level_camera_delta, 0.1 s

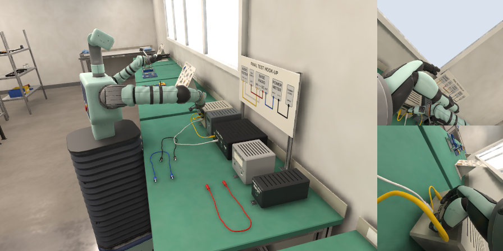R 39 632 1508, 24 97 7, -25 -1 97, 17, tips 14 19 90, 14 60 91, 5 37 63. L -195 242 1671, 44 -18 -88, -90 -3 -44, 81, tips 13 10 103, 18 -89 104, 3 -89 105. Base. Camera 1553, -3 42 91, 100 7 0

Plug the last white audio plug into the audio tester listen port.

R497471494508502498495t501504499i501496499m500500499 L500500499500500500500 B500500500
